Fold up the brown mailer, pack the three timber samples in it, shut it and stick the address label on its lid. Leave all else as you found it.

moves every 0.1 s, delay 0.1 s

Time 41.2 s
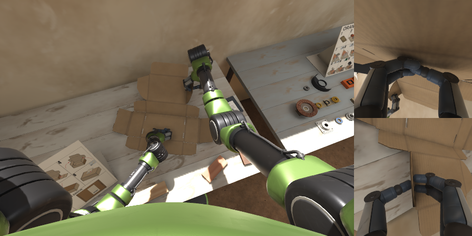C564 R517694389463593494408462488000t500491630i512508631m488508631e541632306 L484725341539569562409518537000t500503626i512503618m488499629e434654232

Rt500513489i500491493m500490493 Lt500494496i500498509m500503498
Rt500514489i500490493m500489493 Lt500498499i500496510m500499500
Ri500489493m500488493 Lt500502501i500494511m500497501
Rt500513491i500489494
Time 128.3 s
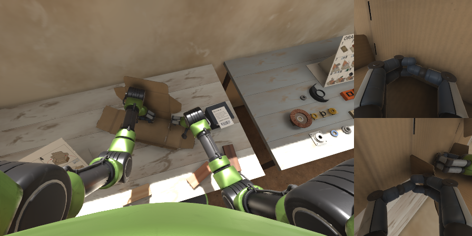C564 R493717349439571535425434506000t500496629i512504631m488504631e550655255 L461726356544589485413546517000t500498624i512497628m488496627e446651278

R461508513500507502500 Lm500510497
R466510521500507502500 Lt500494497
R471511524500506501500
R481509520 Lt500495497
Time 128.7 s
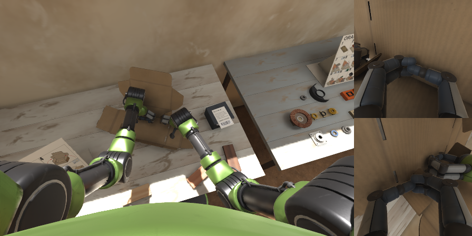C564 R480720355441570541428432512000t500496629i512504631m488504630e544654262 L461726356544589485413546517000t500498624i512497628m488496627e446651278

Lt500497498i500507497m500508498
hold
hold
Lt500496498i500508497m500509498
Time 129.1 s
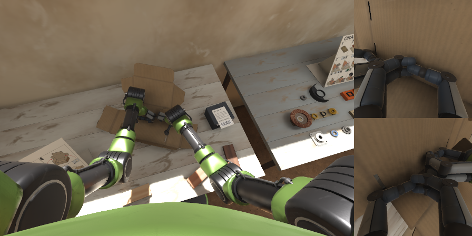C564 R478721358442570542428432513000t500496629i512504631m488504631e542653266 L461726356544589485413546517000t500498624i512497628m488496628e446651278

Lt500495497
hold
Lt500499499i500505498m500507499
Lt500502502i500503500m500504501
Lt500505503i500500501m500501502
Lt500505503i500499501
Li500499501m500501502
Lt500502501i500502500m500503501
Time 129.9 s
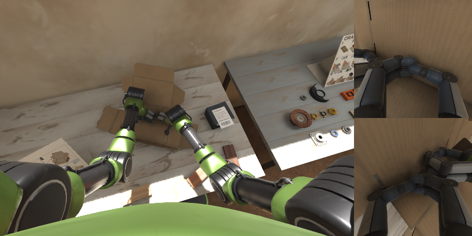C564 R478721358442570542428432513000t500496629i512504631m488504631e542653266 L461726356544589485413546517000t500501625i512496629m488495628e446651278

Lt500496498i500506498m500508499
Lt500492494i500510495m500512496
Li500510495
Lt500493495i500510495
Lt500493496
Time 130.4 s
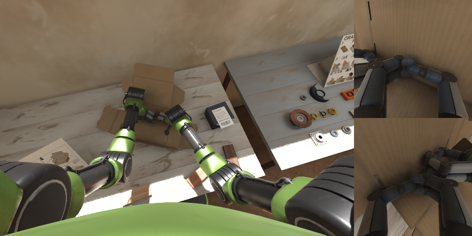C564 R478721358442570542428432513000t500496629i512504631m488504631e542653266 L461726356544589485413546517000t500498624i512497628m488496627e446651278

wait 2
Lt500495497i500509496m500510497
Li500508497
R501500499
R510496491500498500500
R521491482500496499500 Lm500509498
R532489478500494499500 Lt500496498
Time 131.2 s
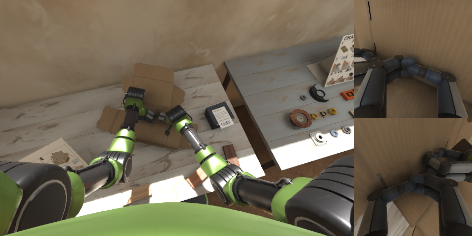C564 R480720355441570541428432512000t500496629i512504631m488504631e545654262 L461726356544588485413546517000t500498624i512497628m488496627e446651278

R538490479500493498500
R542493484500493498500
R543494485499494498500
R541493475494501496500 Lt500497498i500507497
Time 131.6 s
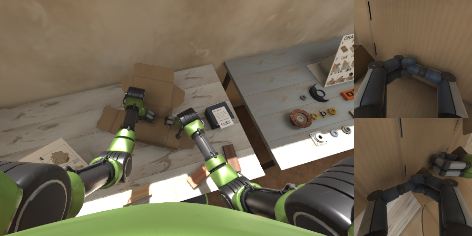C564 R494717349440571536426433507000t500496629i512504631m488504631e551655253 L461726356544589485413546517000t500498624i512497628m488496628e446651278

R537491460489509493500
R533490447485513491500
R529490441485514492500 Lt500496498i500508497
R524494438486510495500
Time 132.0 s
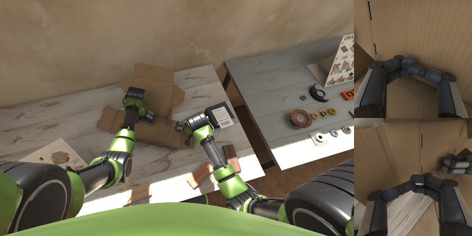C564 R506714334449580532422441523000t500496629i512504631m488504631e556656242 L461726356544589485413546517000t500498624i512497628m488496628e446651278

R517499437487506498500 Lt500498499i500506498m500507499
R506507436490502500500 Lt500502502i500503500m500504501
R494513436493500500500 Lt500505503i500500501m500501502
R480517440499500499500 Lt500506504i500499502m500500503
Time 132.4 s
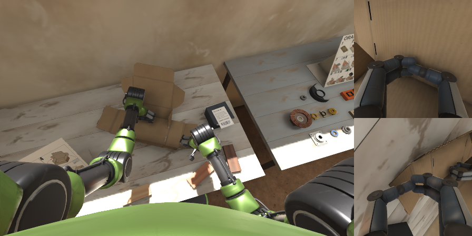C564 R509716310452584524423446534000t500496629i512504631m488504631e563654230 L461726357544589485413546517000t500500625i512497629m488495628e446651278

R467517450505500498500 Lt500505503
R456516474514500497500 Lt500502501i500502500m500503501
R452514500520499496500 Lt500496497i500506497m500507498
R467509520518497498500 Lt500491494i500510495m500511496
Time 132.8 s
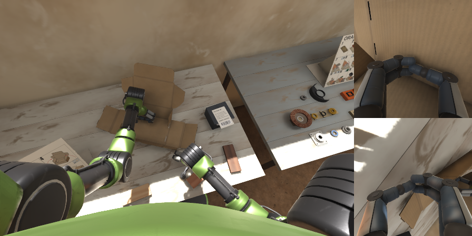C564 R498720302455582535421445528000t500496629i512504631m488504631e572653231 L461726357544589485413546517000t500501625i512497629m488495628e446651279

R489503529510495501500 Lm500511496
R507496532502492504500
R513491533497491506500 Li500510496
R509489534495490507500
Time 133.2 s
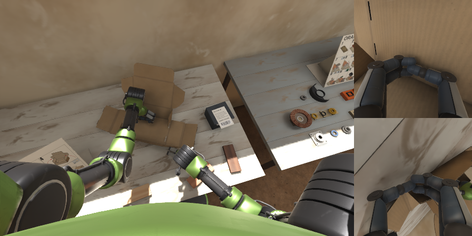C564 R496719313449578536421441517000t500496629i512504631m488504631e568654232 L461726357544589485413546517000t500498624i512497628m488496627e446651278

R502489535493491508500
R493493535492491508500 Lt500494497i500509496
R485497534491492507500 Lm500510497
R478499531492493507500 Lt500495497
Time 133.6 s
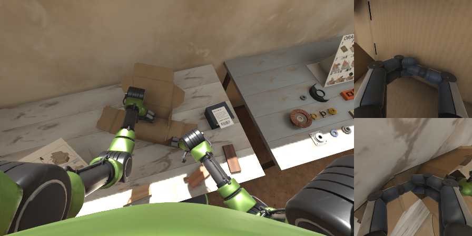C564 R494717323439576523425435515000t500496629i512504631m488504631e559655238 L461726357544589485413546517000t500498624i512497628m488496627e446651278

R473501527492494506500 Lt500497498i500507497m500508498
R469502521494496504500
R466504516496498502500
R464506508 Lt500496498i500508497m500509498
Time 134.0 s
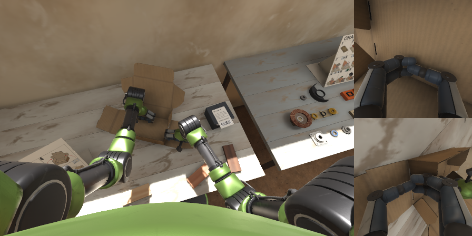C564 R484718330434574515428433516000t500496629i512504631m488504631e552656250 L461726356544589485413546517000t500498624i512497628m488496627e446651278

R463508502499500500500
R464509494
R467508489 Lt500499500i500505499m500506500
R477506490 Lt500502502i500502500m500503501
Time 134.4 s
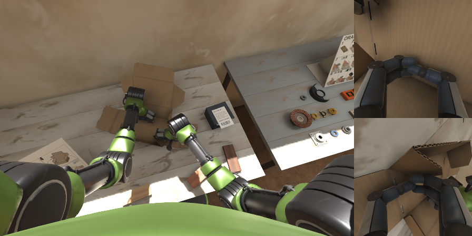C564 R473721328435574515428433516000t500496629i512504631m488504631e548655255 L461726356544589485413546517000t500499625i512497629m488496628e446651278

R487503494 Lt500505503i500500501m500501502
L499508498t500506503i500499501m500500502
Li500499501
Lt500502501i500502500m500503501
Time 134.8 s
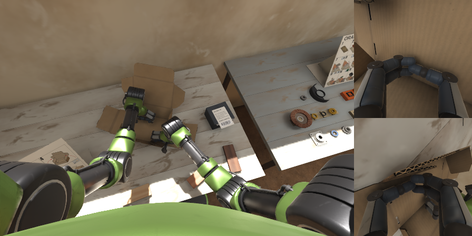C564 R471721327434574515428433516000t500496629i512504631m488504631e548655255 L461726356544589485413546517000t500501625i512496628m488495628e446651278

Lt500496498i500506498m500507499
Lt500492494i500510495m500511496
Lt500492495m500511496
hold
R502500501 Li500510496m500511497
R514497505
